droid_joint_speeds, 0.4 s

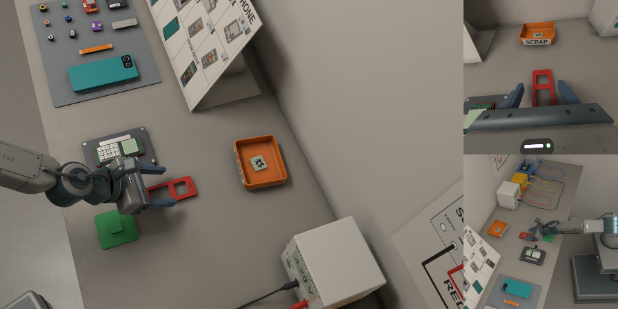R joints -58 43 -65 122 -37 -17 -102, 642 5 38, 76 -24 -61, -31 -95 -1, 70. Torso joints 412. Base. Camera 422 -360 975, 36 32 -88, 77 -63 9

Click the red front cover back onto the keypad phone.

[0.00, 0.00, 0.00, 0.01, 0.00, -0.01, 0.00, 0.36, 0.000, 0.000, 0.000, 0.000]
